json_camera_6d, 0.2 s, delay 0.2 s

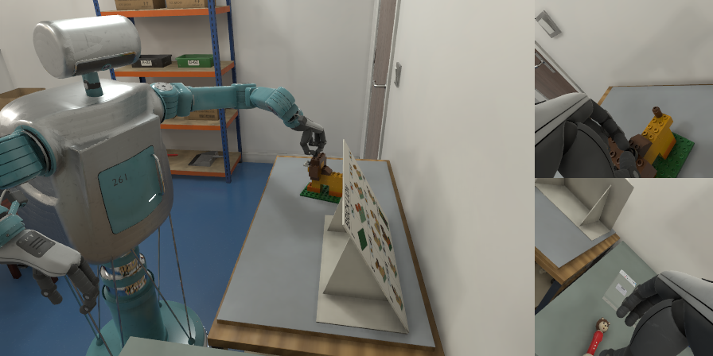R -322 199 582, 4 89 46, 98 5 -17, 43, tips 15 18 124, 21 76 125, 4 76 126. L 157 -75 1155, 16 93 33, -75 33 -57, 0, tips 17 -35 106, 19 -54 108, 7 -44 64. Base. Camera 659, -4 -88 -47
{"right": {"position": [-0.322, 0.199, 0.582], "rotation": [0.176, -0.462, 0.869, 0.984, 0.047, -0.174], "gripper": 0.043, "thumb": [0.015, 0.018, 0.124], "index": [0.021, 0.076, 0.125], "middle": [0.004, 0.076, 0.126]}, "left": {"position": [0.157, -0.075, 1.155], "rotation": [0.638, 0.161, -0.753, -0.753, 0.333, -0.567], "gripper": 0.000, "thumb": [0.017, -0.035, 0.106], "index": [0.019, -0.054, 0.108], "middle": [0.007, -0.044, 0.064]}, "base": [0.000, 0.000, 0.000]}

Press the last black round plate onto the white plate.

{"right": {"position": [-0.321, 0.199, 0.582], "rotation": [0.176, -0.461, 0.869, 0.984, 0.047, -0.174], "gripper": 0.044, "thumb": [0.015, 0.017, 0.124], "index": [0.021, 0.077, 0.125], "middle": [0.004, 0.076, 0.126]}, "left": {"position": [0.152, -0.113, 1.210], "rotation": [0.861, 0.031, -0.507, -0.469, 0.431, -0.771], "gripper": 0.000, "thumb": [0.018, -0.038, 0.104], "index": [0.020, -0.050, 0.106], "middle": [0.007, -0.045, 0.063]}, "base": [0.000, 0.000, 0.000]}
